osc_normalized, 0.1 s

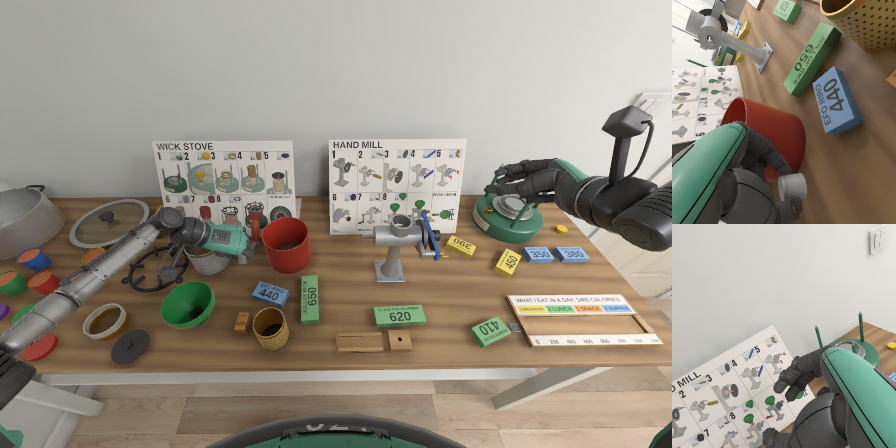R 468 -300 361, 57 59 -57, 71 -70 -1, 36, tips 15 21 124, 24 72 126, 6 72 125, -10 40 66, -21 39 60. L 518 257 72, 35 1 -94, -1 100 0, 10, tips 15 -29 124, 18 -63 125, 6 -45 63, -10 -41 57, -22 -41 52. Base. Head 0 46. Camera 81 0 649, 70 0 -72, 0 -100 0

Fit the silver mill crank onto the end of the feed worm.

[0.000, 0.000, 0.000, 0.000, 0.000, 0.000, 0.25, 0.000, 0.000, 0.000, 0.000, 0.000, 0.000, 0.000, 0.000, 0.000, 0.000, 0.000, 0.000, 0.000, 0.000, 0.000, 0.039, 0.003, 0.139, -0.013, 0.000, 0.014, 1.00, 0.000, 0.000, 0.000, 0.000, 0.000, 0.000, 0.000, 0.000, 0.000, 0.000, 0.000, 0.000, -0.004, -0.010, -0.009, 0.000, 0.000, 0.000, 0.000, 0.000]
